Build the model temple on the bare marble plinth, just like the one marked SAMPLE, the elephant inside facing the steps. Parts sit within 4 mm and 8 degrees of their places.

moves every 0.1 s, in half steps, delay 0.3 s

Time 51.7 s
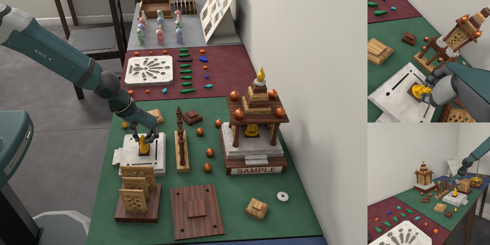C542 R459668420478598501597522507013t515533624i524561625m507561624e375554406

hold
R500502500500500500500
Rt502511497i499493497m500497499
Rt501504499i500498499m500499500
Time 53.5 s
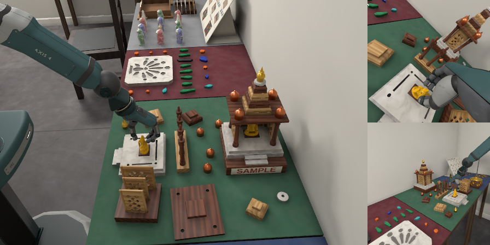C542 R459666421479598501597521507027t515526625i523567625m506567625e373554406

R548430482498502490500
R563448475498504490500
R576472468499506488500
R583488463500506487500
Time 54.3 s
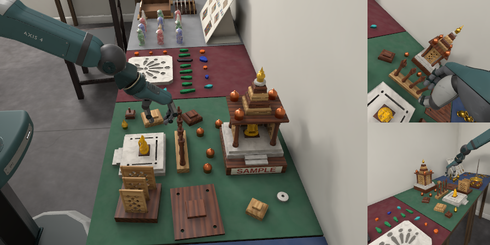C542 R477643414494600501600506505026t515526625i523567625m506567625e371553404

R518514487
hold
hold
hold
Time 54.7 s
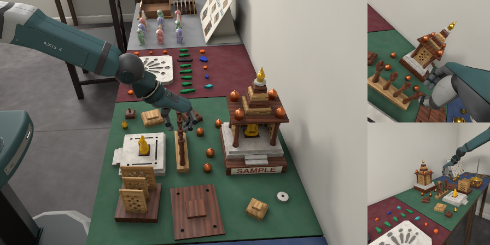C542 R490646408499600500600501501026t515526625i523567625m506567625e381557402

R500500500500500500500
hold
R500512500
R499534502
R499552502
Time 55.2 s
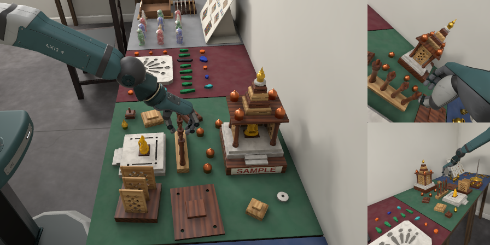C542 R491646407500600500600500501026t515526625i523567625m506567625e381557402

R499560502
R500554500
R500544500
R500526500
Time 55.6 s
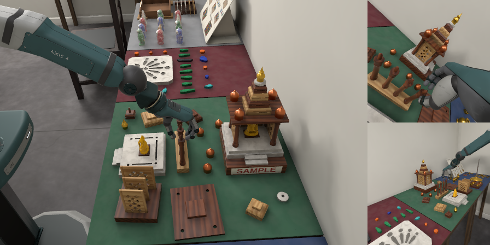C542 R491654407500600500600500501026t515526625i523567625m506567625e384559402

R500512500
hold
hold
hold
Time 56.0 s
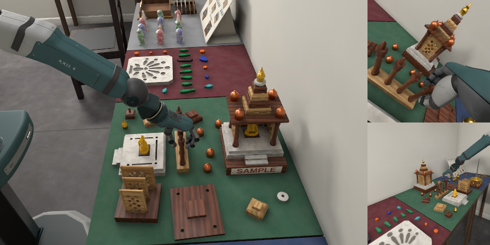C542 R491662407500600500600500501026t515526625i523567625m506567625e387561402

hold
hold
R499498497
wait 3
Rt500506500i500497501m501496501
hold
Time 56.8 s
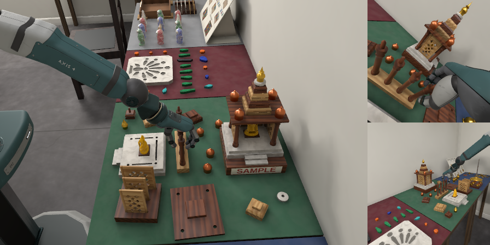C542 R491662407500600500600500501026t515526625i523567625m506567625e387561402

Rt500506500i500496500m500496500
Rt500505500i500494500m500494500
Rt500505500i500494500
Rt500505500i500494500m500495500
Rt499505500i500494500m500494500
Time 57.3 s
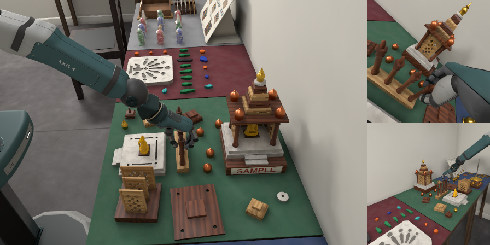C542 R491662407500600500600500501016t516532625i523564626m506563625e387561402

Rt500502499i500498499m500498499
Rt500505498i500498499
Rm500499498
hold
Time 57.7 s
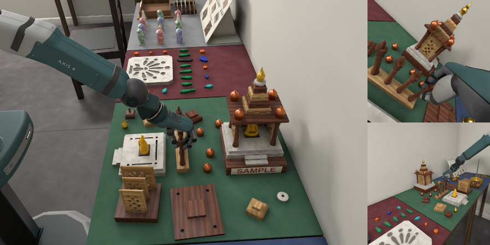C542 R491662407500600500600500501008t515535625i524558626m507558626e387561402

hold
R500482500
R500466500
R494456499
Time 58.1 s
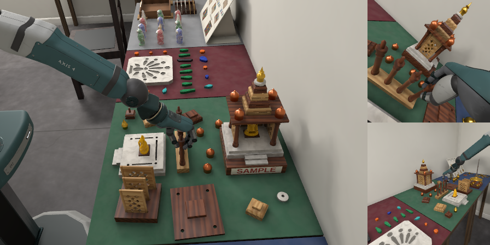C542 R490662407500600500600500501008t515535624i524558626m507559625e387561402

R482458500
R460464499
R435474499
R420490498
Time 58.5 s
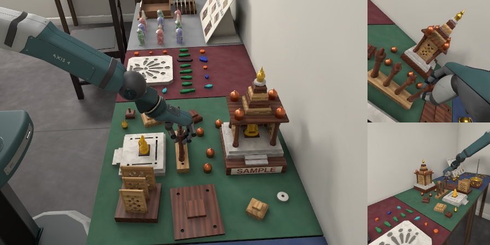C542 R490655407500600500600500501008t515536624i524558626m507559625e385560402

R420504498
R439516499
R462522500
R482516500t501504499i499498499
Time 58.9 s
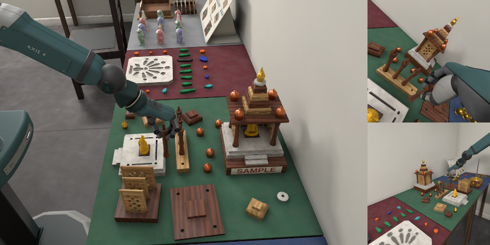C542 R476651407501600500600499501008t515536624i524558626m507559625e373553402

hold
hold
hold
R502508501
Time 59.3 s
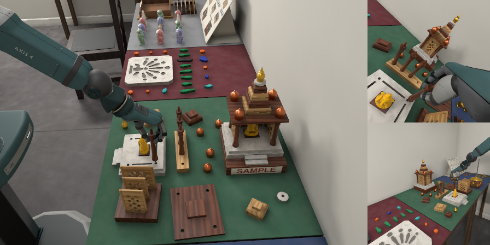C542 R469654407500600500600500501008t515535624i524558626m507559625e368551402

R502514501
R499518502
R500518500
R500518500
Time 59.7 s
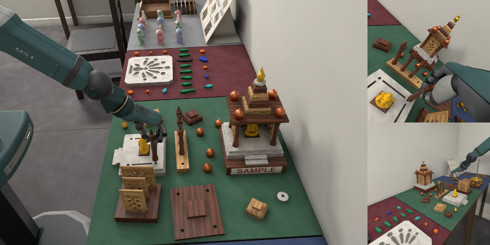C542 R469655407500600500600500501008t516535624i524558625m507559625e368551402

R501518498
R500512500
hold
hold
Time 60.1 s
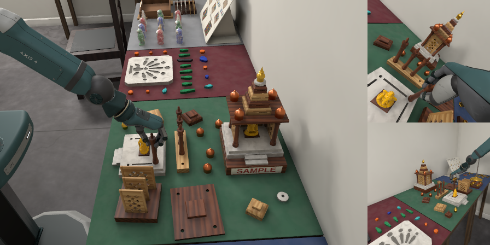C542 R469659407500600500600500501008t516535624i524558625m507559625e370552402

hold
Rt501503499
Rt500501500i500499500m500499500
Rt500499500i500501500m500501500
Rt500497500i500503500m500504500
Rt500495500i500506500m500506500
Rt500491500i500509500m500509500
